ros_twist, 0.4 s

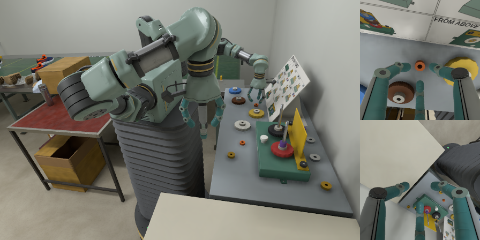R 379 -356 404, 0 0 -100, -34 94 0, 52, tips 0 -34 146, 30 17 146, -29 17 146. L 441 496 46, 0 0 -100, 74 -67 0, 44, tips 0 30 146, 26 -15 146, -26 -15 146. Base. Camera 541 -806 736, -38 75 -54, 91 39 -10

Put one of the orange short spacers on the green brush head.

right_twist: {linear: {x: 0.000, y: 0.000, z: 0.000}, angular: {x: 0.00, y: 0.00, z: 0.00}}
right_gripper: {position: 0.051}
right_thumb: {thumb_x: 0.000, thumb_y: 0.000, thumb_z: 0.000}
right_index: {index_x: 0.000, index_y: 0.000, index_z: 0.000}
right_middle: {middle_x: 0.000, middle_y: 0.000, middle_z: 0.000}
left_twist: {linear: {x: 0.000, y: 0.000, z: -0.037}, angular: {x: -0.01, y: -0.02, z: -0.02}}
left_gripper: {position: 0.044}
left_thumb: {thumb_x: 0.000, thumb_y: 0.000, thumb_z: 0.000}
left_index: {index_x: 0.000, index_y: 0.000, index_z: 0.000}
left_middle: {middle_x: 0.000, middle_y: 0.000, middle_z: 0.000}
cmd_vel: {linear: {x: 0.000, y: 0.000}, angular: {z: 0.000}}
